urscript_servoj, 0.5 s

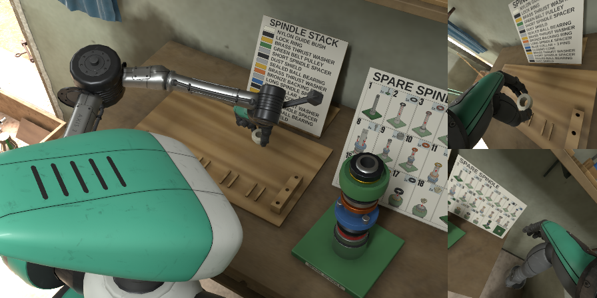R joints 105 75 -50 96 -96 100 -163, 466 -407 405, 2 0 -100, 100 3 2, 96, tips 15 -12 123, 21 106 124, 4 106 125, -13 107 122, -28 104 102. L joints 116 32 -107 101 70 -99 118, 542 147 159, 1 1 -100, -61 -79 -2, 30, tips 15 -24 124, 24 -69 125, 6 -70 125, -10 -42 57, -22 -42 51. Torso joints 229. Base. Camera -149 -341 1050, 51 44 -74, 61 -79 -5
servoj([1.8328, 1.3076, -0.8656, 1.6839, -1.6700, 1.7518, -2.8477]) # right
rq_move(0) # right
set_thumb([0.015, -0.012, 0.123]) # right
set_index([0.021, 0.106, 0.124]) # right
set_middle([0.004, 0.106, 0.125]) # right
set_ring([-0.013, 0.107, 0.122]) # right
set_little([-0.028, 0.104, 0.102]) # right
servoj([2.0285, 0.5662, -1.8653, 1.7629, 1.2265, -1.7199, 2.0549]) # left
rq_move(174) # left
set_thumb([0.015, -0.024, 0.124]) # left
set_index([0.024, -0.069, 0.125]) # left
set_middle([0.006, -0.070, 0.125]) # left
set_ring([-0.010, -0.042, 0.057]) # left
set_little([-0.022, -0.042, 0.051]) # left
set_torso([0.229])
set_base([0.000, 0.000, 0.0000])

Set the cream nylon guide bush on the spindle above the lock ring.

servoj([1.8381, 1.3057, -0.8622, 1.6830, -1.6697, 1.7580, -2.8472]) # right
servoj([2.1787, 0.3749, -1.7131, 1.6658, 1.3534, -1.7180, 1.7654]) # left
rq_move(213) # left
set_thumb([0.017, -0.039, 0.121]) # left
set_index([0.023, -0.061, 0.123]) # left
set_middle([0.006, -0.063, 0.123]) # left
set_ring([-0.011, -0.043, 0.056]) # left
set_torso([0.228])
set_base([0.000, 0.000, -0.0002])
